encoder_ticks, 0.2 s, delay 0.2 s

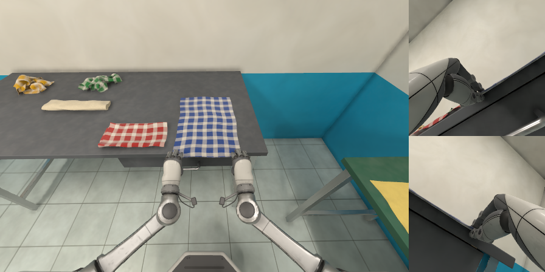R joints -2 26 -43 101 -94 -46 111, 540 -129 807, 88 2 -47, 47 1 88, 0, tips 17 41 135, 23 54 136, 7 56 137, -12 51 131. L joints -2 22 -45 100 -94 -48 107, 537 109 807, 88 2 -47, -47 -1 -88, 0, tips 17 -42 135, 26 -56 136, 7 -55 137, -11 -51 132. Torso joints 690. Base. Head 0 48. Camera 130 0 1387, 67 0 -74, 0 -100 0
2023,2342,1559,3199,974,1529,3315,0,17,41,135,23,54,136,7,56,137,-12,51,131,2027,2303,1538,3191,979,1496,3270,0,17,-42,135,26,-56,136,7,-55,137,-11,-51,132,690,0,0,2048,2048,2594

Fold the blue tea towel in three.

2009,2338,1564,3226,1004,1541,3272,0,20,67,126,21,40,130,6,46,132,-12,51,131,2015,2301,1541,3214,998,1504,3238,0,20,-68,125,22,-41,130,6,-46,132,-11,-51,132,690,0,0,2048,2047,2594
